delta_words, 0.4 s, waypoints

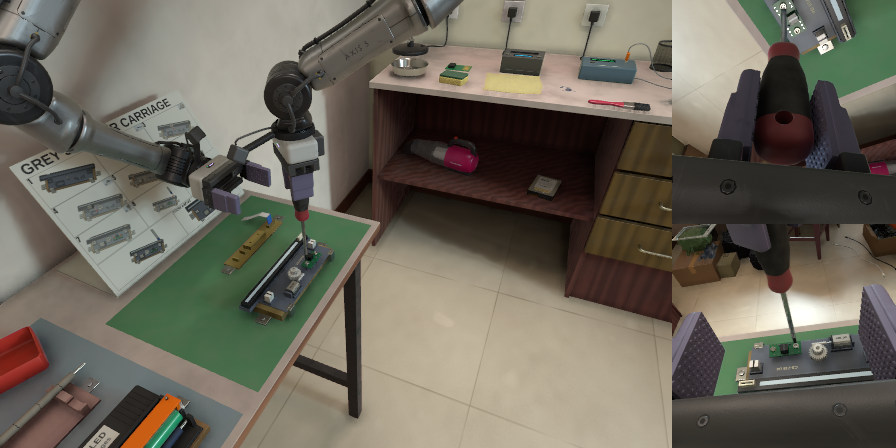R -181 431 699, 90 9 -43, -43 0 -90, 94. L -83 404 661, 0 100 0, -38 0 93, 32. Base. Camera 621, -2 60 80, 100 4 0

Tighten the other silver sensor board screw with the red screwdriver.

R right 0 tipaway 0 L right 1 ccw 52 close 32 B500500500
